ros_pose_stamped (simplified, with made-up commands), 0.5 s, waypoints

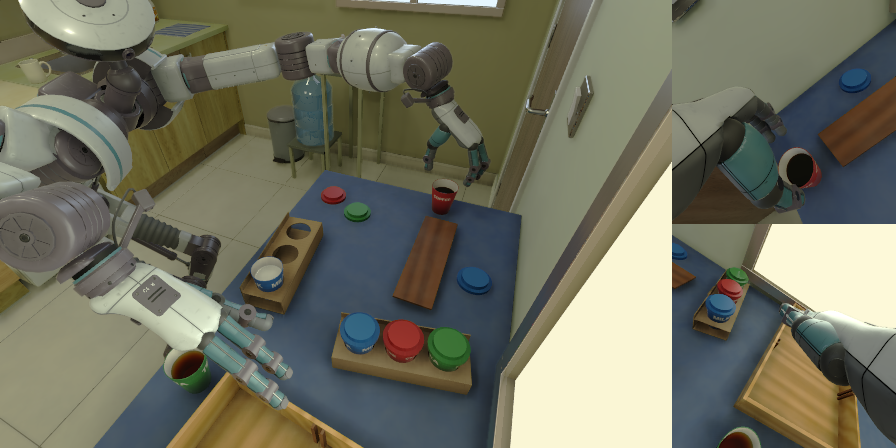R 527 -623 169, 1 -1 -100, 90 -43 1, 35, tips 73 128 92, 37 177 120, 7 189 126. L 976 -112 130, -6 4 -100, -86 51 7, 82, tips 21 -7 153, 30 -110 155, 6 -109 154. Camera 725 -859 631, -4 74 -67, 100 3 -3
right_pose: {position: {x: 0.5274, y: -0.6228, z: 0.1694}, orientation: {x: 0.844, y: 0.536, z: 0.003, w: 0.006}}
right_gripper: {position: 0.0349}
right_thumb: {thumb_x: 0.0730, thumb_y: 0.1279, thumb_z: 0.0916}
right_index: {index_x: 0.0371, index_y: 0.1773, index_z: 0.1199}
right_middle: {middle_x: 0.0066, middle_y: 0.1892, middle_z: 0.1263}
left_pose: {position: {x: 0.9762, y: -0.1115, z: 0.1296}, orientation: {x: 0.496, y: -0.868, z: -0.032, w: 0.015}}
left_gripper: {position: 0.0824}
left_thumb: {thumb_x: 0.0213, thumb_y: -0.0066, thumb_z: 0.1530}
left_index: {index_x: 0.0301, index_y: -0.1096, index_z: 0.1545}
left_middle: {middle_x: 0.0056, middle_y: -0.1092, middle_z: 0.1542}

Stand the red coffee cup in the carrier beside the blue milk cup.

right_pose: {position: {x: 0.5276, y: -0.6229, z: 0.1691}, orientation: {x: 0.844, y: 0.536, z: 0.003, w: 0.006}}
right_gripper: {position: 0.0348}
right_thumb: {thumb_x: 0.0720, thumb_y: 0.1280, thumb_z: 0.0913}
right_index: {index_x: 0.0370, index_y: 0.1773, index_z: 0.1199}
right_middle: {middle_x: 0.0066, middle_y: 0.1893, middle_z: 0.1262}
left_pose: {position: {x: 0.9774, y: -0.1092, z: 0.0910}, orientation: {x: 0.496, y: -0.868, z: -0.032, w: 0.015}}
left_gripper: {position: 0.0659}
left_thumb: {thumb_x: 0.0214, thumb_y: -0.0159, thumb_z: 0.1530}
left_index: {index_x: 0.0300, index_y: -0.1036, index_z: 0.1545}
left_middle: {middle_x: 0.0057, middle_y: -0.1036, middle_z: 0.1542}
